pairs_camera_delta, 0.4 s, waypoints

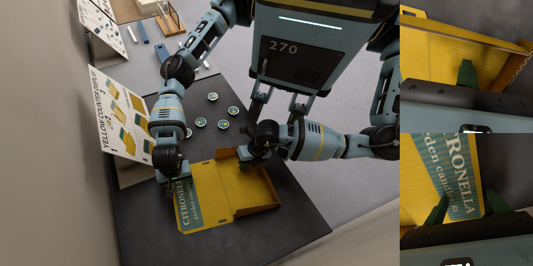R -78 187 796, 10 57 82, -97 25 -6, 80. L 164 131 821, -22 61 76, 95 -6 32, 0. Base. Camera 1551, -4 -57 -82

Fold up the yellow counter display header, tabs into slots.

R: position x=+9 y=-1 z=+3 rotation rx=+0.2 ry=+0.5 rz=-0.4 grip=-1 | L: position x=+0 y=+4 z=+6 rotation rx=+0.1 ry=+0.1 rz=-0.1
